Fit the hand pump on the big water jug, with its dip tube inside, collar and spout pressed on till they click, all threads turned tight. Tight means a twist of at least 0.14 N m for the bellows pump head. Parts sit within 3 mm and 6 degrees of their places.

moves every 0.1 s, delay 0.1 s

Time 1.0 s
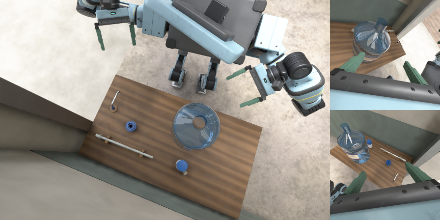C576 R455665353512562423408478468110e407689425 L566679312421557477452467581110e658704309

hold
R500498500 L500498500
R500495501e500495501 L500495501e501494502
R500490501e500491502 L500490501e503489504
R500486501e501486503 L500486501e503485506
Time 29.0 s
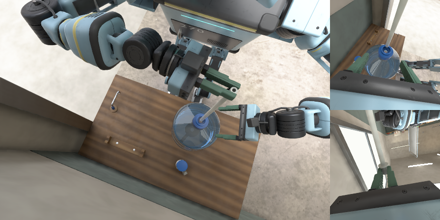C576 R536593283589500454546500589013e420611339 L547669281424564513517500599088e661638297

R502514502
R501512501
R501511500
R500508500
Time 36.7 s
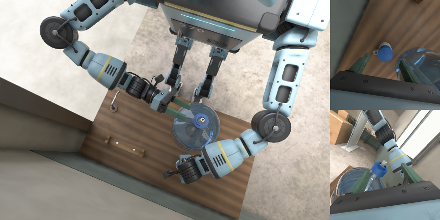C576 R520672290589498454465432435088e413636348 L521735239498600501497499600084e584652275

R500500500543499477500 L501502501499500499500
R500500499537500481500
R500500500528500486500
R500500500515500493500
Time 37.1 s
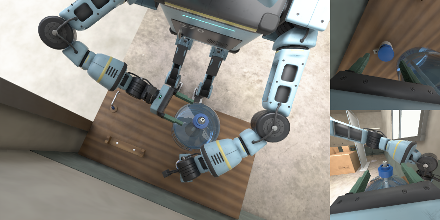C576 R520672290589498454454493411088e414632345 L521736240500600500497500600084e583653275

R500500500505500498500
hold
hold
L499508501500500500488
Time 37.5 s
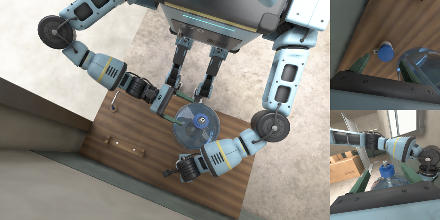C576 R520672290589499454454502411088e414631345 L521736240500600500497500600084e583653275

L497517501500500500482
L497526502
L498529501
L499523501
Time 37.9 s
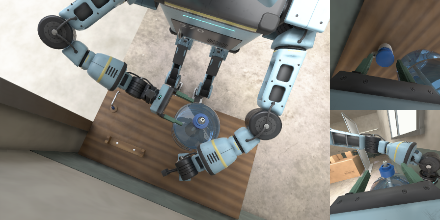C576 R520672290589499454454502411088e414631345 L520744240500600500497500600066e580656277

L499514501
L500507500
hold
hold
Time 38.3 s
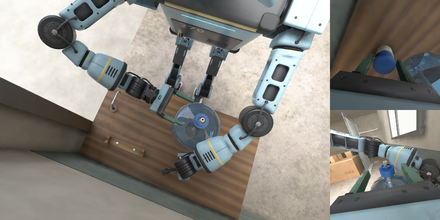C576 R520672290589499454454502411088e414631345 L520750240500600500497500600066e576660280

L500500500500500500483
hold
hold
hold
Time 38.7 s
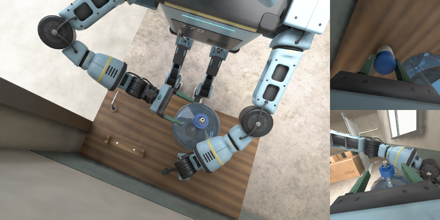C576 R520672290589499454454502411088e414631345 L520750240500600500497500600052e576660280

hold
L499500500500500500496
hold
L500500500
hold
L501499499
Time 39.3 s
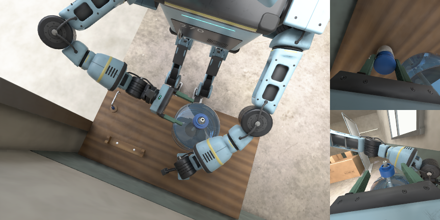C576 R520672290589499454454502411088e414631345 L520750240500600500497500600052e576660280

R501502501499502500500 L500495499
R503505502499505500500e499512503 L500488500500499500500
R505508504499509500500e499522506 L500479499500496500500
R506510505499513500500e500528508 L500471498500492500500
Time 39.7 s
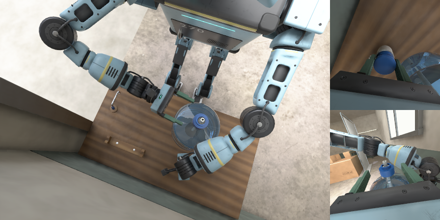C576 R521673290587498451451501413088e414634345 L520747240500600500497500600052e577659279

R506511506500515501500e504525504 L500465496500488500500
R506510506501517502500e508518496 L500465496500484500500
R507509504503517503500 L500465498501482500500
R506507503504516505500 L501465500501482500500
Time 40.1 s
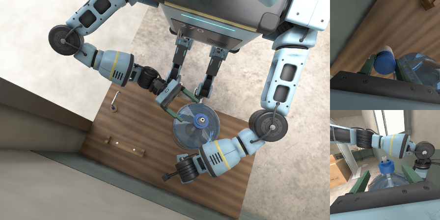C576 R523678292574500433433501426088e416644347 L520733239500600499479501598052e582652275

R506504502505515505500 L500464501500482500500
R505502502505513504500 L500465503500482500500
R504501502504509503500 L500464505500482500500
R502500501503506502500 L500465506500482500500e508480494
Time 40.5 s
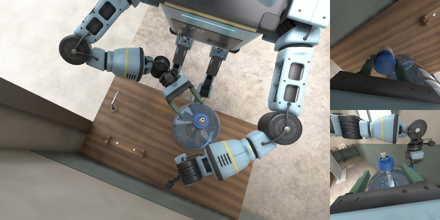C576 R526680294557510419418501442088e422648340 L520717239500600500453500588052e587644272

L500466508500482500500
L501466509500481500500
R500500500500500501500 L500466511500481500500
L500467512500482500500
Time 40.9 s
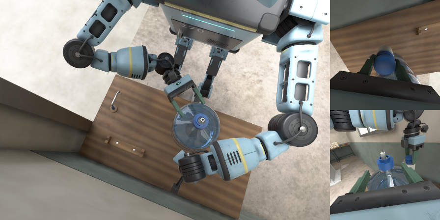C576 R527680294553514416415500447088e424649338 L520702242500600500430500571052e591636270

R500500500500500500500 L500468513500482500500
L500469515500482500500
R500500500 L500469516501481500500
L501471517501481500500
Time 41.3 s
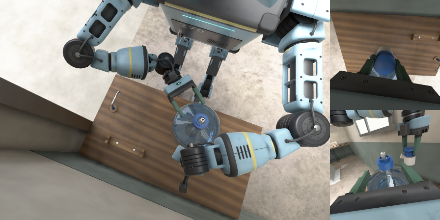C576 R527680294553514416415500447088e424649338 L520687248500600499413500549052e594630269

L501472517500482500500
L501473518500482500500
L501474519500482500500
L502476520500482500500
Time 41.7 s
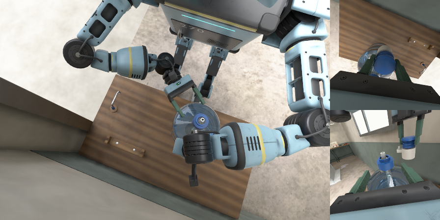C576 R527680294553514416415500447088e424649338 L520675256500600500403500522052e595624268

L502477521500481500500
L502479521500481500500
L502480521500482500500
L503482522501482500500
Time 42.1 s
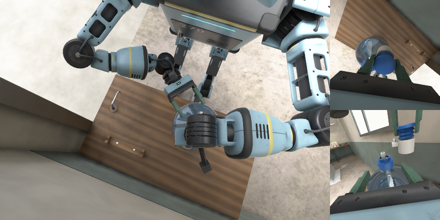C576 R527680294553514416415500447088e424649338 L521664265500600499400500494052e596619268

L503484523501482500500e501487501
L503486523500482500500
L503488522500481500500
L504490522500481500500
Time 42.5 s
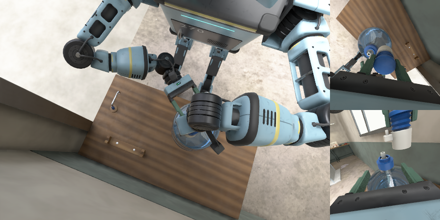C576 R527680294553514416415500447088e424649338 L522657275500600500406500467052e597614269

L504493522500482500500
L505495523500482500500
L505497521500482500500
L504499519500484500500e502488502
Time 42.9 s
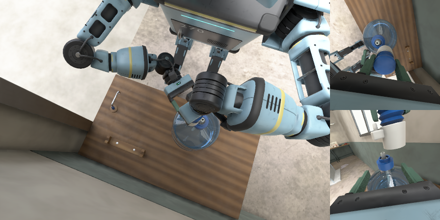C576 R527680294553514416415500447088e424649338 L524654285500600500419500442052e597611269

L503500514500488500500e503487502
L502500509501493500500e503489502
L502501504501497500500
L500499501
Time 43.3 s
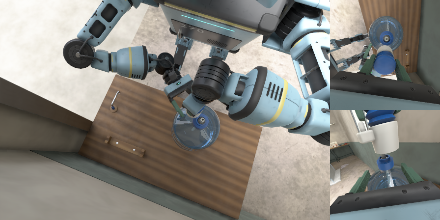C576 R527680294553514416415500447088e424649338 L525654292501600500431501428052e598606270

hold
hold
hold
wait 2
R503501495 L502501498
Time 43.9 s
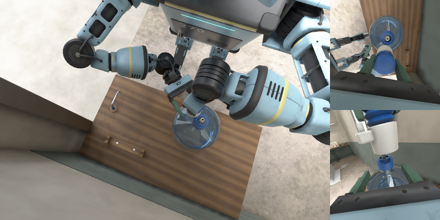C576 R527680294553514416415500447088e425649338 L525654292500600500431501427052e598606270

R506502489500500500484 L505502495
R510503482e512498487 L510504491
R513503478e515497485 L514506488500499500500
R514503478 L515508486
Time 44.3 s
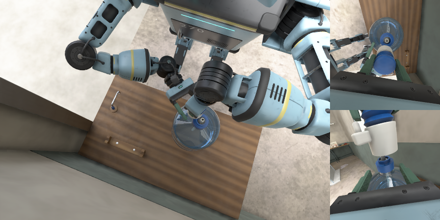C576 R529681290553514416415500447072e427648335 L527655290500600500431500427052e601607270

R512502481 L514509487
R508503487 L510511491
R504501493 L506511494
R501501497 L502511497
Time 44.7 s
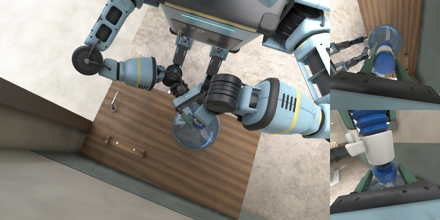C576 R534682281553514416415500447072e433648330 L533659285500600500432501427052e608610270

R500500499500500500460 L500510499
R500500500500500500460 L500508500
R500500500500500500460 L500505500
R500500500500500500460 L500503500
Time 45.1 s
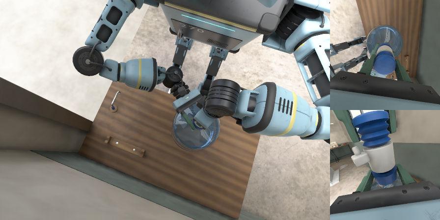C576 R535682280553514416415500447059e434649330 L534663284500600500432500427052e609613270

R500500500500500500490
R500500500500500500490
R500500500500500500490 L499500501500502500500
R500501500 L499500501500513500500
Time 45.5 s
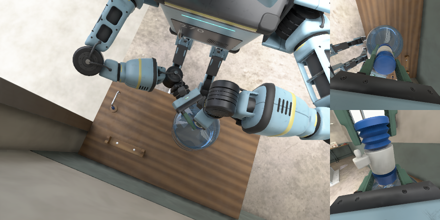C576 R535682280553514416415500447058e434648330 L534664284500600500432501427052e609613270

L499501501500525500500
L499501501500537500500
R500502500 L499501501500547500500
L499501501501551499500e498501500
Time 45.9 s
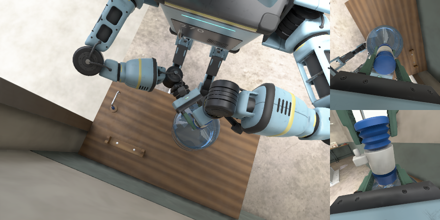C576 R535682280553514416415500447058e434649330 L534664284500600500411500454052e609614269

L499501501501552499500
L500501502501552499500
L500501502500552499500
L500501502500553498500
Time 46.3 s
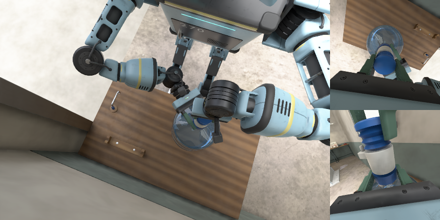C576 R535682280553514416415500447058e434648330 L534664284499600500404499529052e609616269

L501501502500552498500
L501501502500552498500
L501501502500552499500e498501500
L501501501500552499500
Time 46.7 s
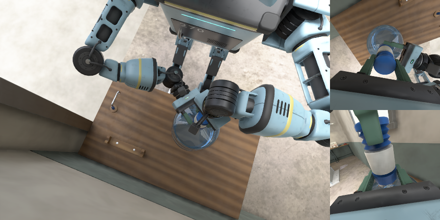C576 R535682280553514416415500447058e434648330 L533664284499600500445500583052e608618269

L501501501500552499500
L501501501500552498500
L502501501500552499500
L502501501500552499500
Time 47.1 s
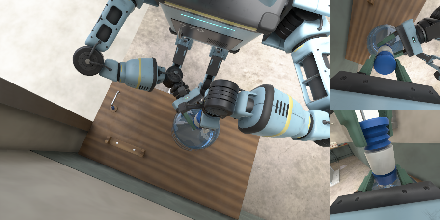C576 R535682280553514416415500447058e434648330 L533664284499600500520500598052e608620269

L502501501500551499500e500501500
L501501500500552499500
L502501500500552499500
L502501500500551499500
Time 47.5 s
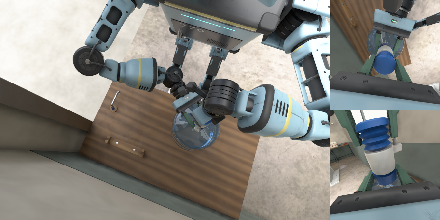C576 R535682280553514416415500447058e434649330 L533665284499600500583501555052e608621269

L501501500501551498500
L501501500501551498500
L501501500500551498500e498499500
L501501499500552498500
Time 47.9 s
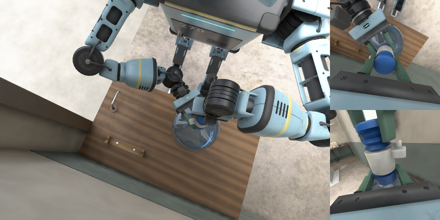C576 R535682280553514416415500447058e434649330 L534665285499600500598501480052e608623269

L501501499500551498500
L501501499500551499500
L500501499500550499500
L500500499499542499500
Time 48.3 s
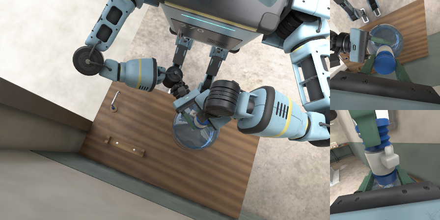C576 R535682280553514416415500447058e434649330 L534665284499600501547501412052e608624269

L500500500499531499500
L500500500499517500500
L500500500499506500500
hold
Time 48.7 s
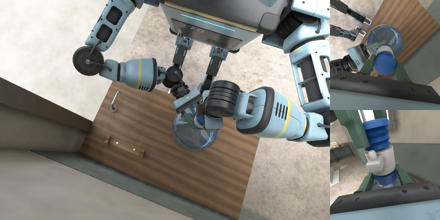C576 R535682280553514416415500447058e434649330 L534665284500600501502501400052e608625269

hold
L500501500499500500511
hold
hold
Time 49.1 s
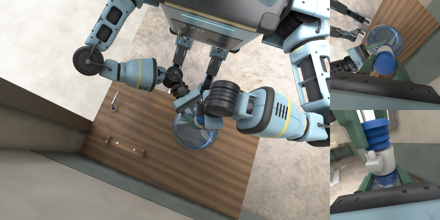C576 R535682280553514416415500447058e434649330 L534665284500600500500500400062e608625269

hold
L499499500500493500500
L499499500500482500500e499495500
L500500499500468500500e502489500
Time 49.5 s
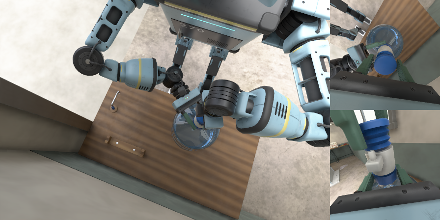C576 R535682280553514416415500447058e434649330 L534665284500600500509500400063e607625269

L500500499500455501500e503483501
L500500500500448501500
L500500500500446501500
L500501500500446500500e501495500
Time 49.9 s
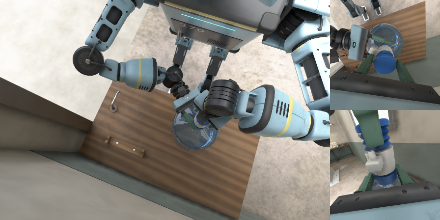C576 R535682280553514416415500447058e434648330 L534665284500600500570500429063e608620269

L500500500500446500500
L500499500499446501500
L500500499499446501500
L500500499500446501500e500494501
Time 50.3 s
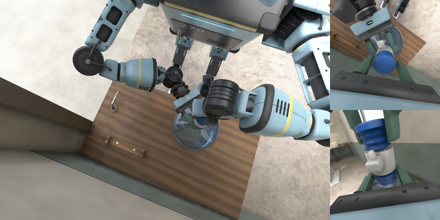C576 R535682280553514416415500447058e434649330 L534665284500600500600500503063e608618269

L500500500500446501500
L500500500500446501500
L500500500500446501500
L500500499500446500500e501494500
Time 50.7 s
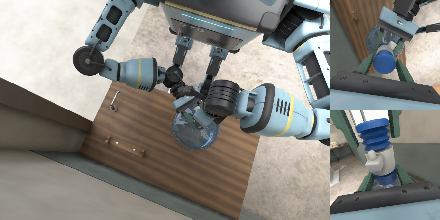C576 R535682280553514416415500447058e434648330 L534665284500600500566500575063e609616269

L500500500500446500500
L500499500499446501500
L500499500499446501500
L500501500500452501500e500495501
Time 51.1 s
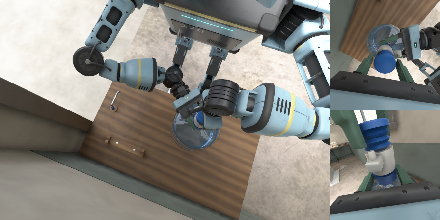C576 R535682280553514416416500447058e433649330 L534665284500600500489500599063e609614269

L500501500500462500500
L500500500500476500500
L500500500500490500500
hold
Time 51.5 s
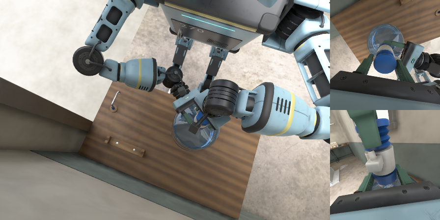C576 R535682280553514416416500446058e433649330 L534665284500600500444500583063e609613270

L500500500500500500500
L500500500500500500486
hold
hold
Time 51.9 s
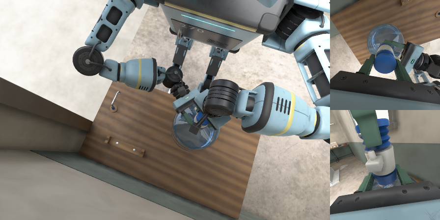C576 R535682280553514416416500446058e433649330 L534665284500600500443500582053e609613270

hold
L500500500500507500500
L500500500500518500496
L500500500500532500500
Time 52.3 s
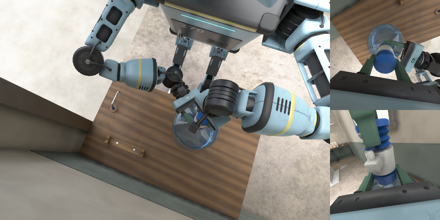C576 R535682280553514416416500447058e433649330 L534665284500600500450500586052e609613270

L499500500500545500500e500501500
L499500500500552499500
L500501500500553499500
L500501500501554499500
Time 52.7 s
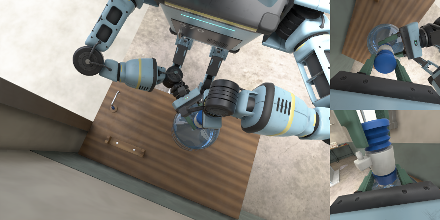C576 R535682280553514416416500447058e433649330 L534665284500600500516500599052e609614269

L500501501501554499500
L500501501501554499500e498503500
L500501501501554499500
L500501501501554499500
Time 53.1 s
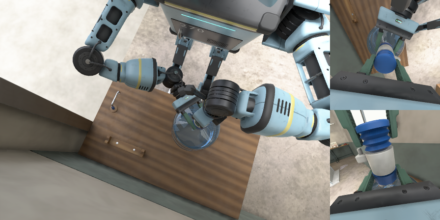C576 R535682280553513416415500447058e434649330 L534665284499600499583501555052e609616269

L500501502501554498500
L501501502501554498500
L501501502501555498500e499502499
L501501502500555498500
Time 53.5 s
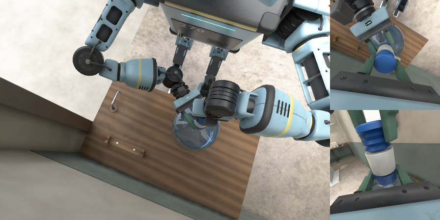C576 R535682280553513416416500447058e434648330 L534665284498600500597502477052e609619269

L501501501500554498500
L501501501500554498500
L502501501500554498500e498501500
L502501501499548498500
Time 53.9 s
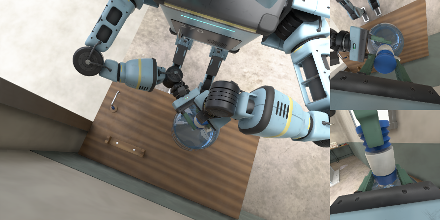C576 R535682280553513416416500446058e433649330 L533665284499600501548501413052e608621269

L502501501499538498500
L502501500499525499500
L501501500499511499500
hold
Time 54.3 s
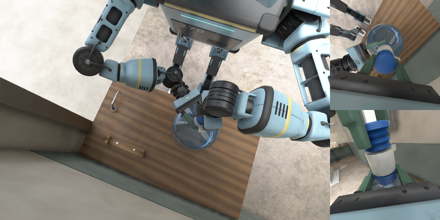C576 R535682280553514416416500446058e434649330 L534665284499600501501501400052e608621269

hold
L501501500500499500511
hold
hold
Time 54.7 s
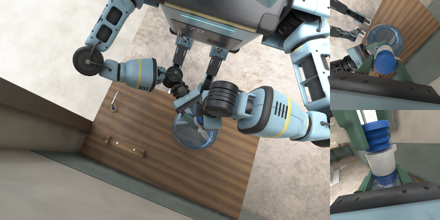C576 R535682280553514416415500447058e433649330 L534665284500600501501501400063e608622269

hold
L500500500499498500500
L500500500499488500500
L500500500500475500500
